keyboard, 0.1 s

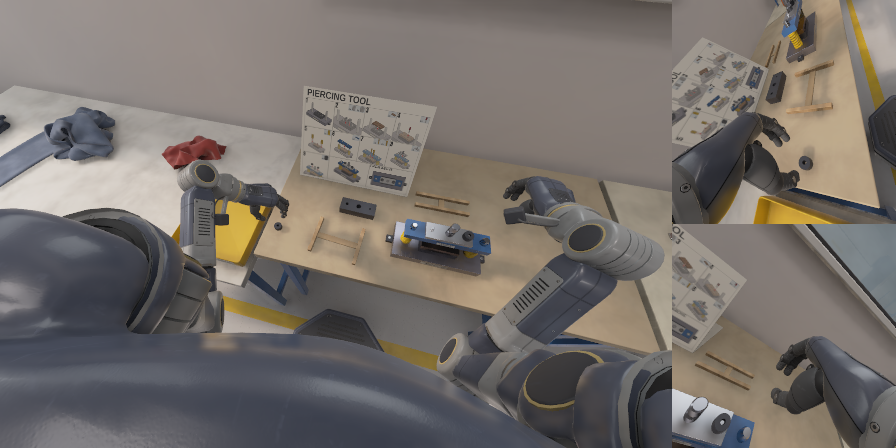R 407 441 285, 10 94 32, 29 -34 90, 27, tips 15 26 124, 24 68 125, 6 68 126, -9 40 66, -21 39 60. L -199 608 353, 1 100 1, -96 1 -30, 46, tips 15 -16 124, 24 -77 126, 6 -77 126, -10 -40 66, -21 -39 59. Base. Head 14 62. Camera 693, 0 88 47, 100 0 0

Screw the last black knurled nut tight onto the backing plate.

L> f5
